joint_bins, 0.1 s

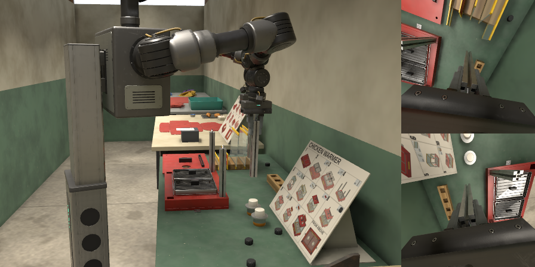R joints 104 9 -111 96 -70 12 100, 523 -77 289, -1 0 -100, -98 21 1, 24. L joints 102 9 -123 60 -68 26 41, 664 178 288, -1 1 -100, 98 -21 -1, 24. Torso joints 826. Base. Camera -239 -1287 566, 39 90 -20, 92 -40 0

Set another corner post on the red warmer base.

128 129 128 128 128 128 127 0 128 126 127 126 128 129 128 1 128 107 128 139
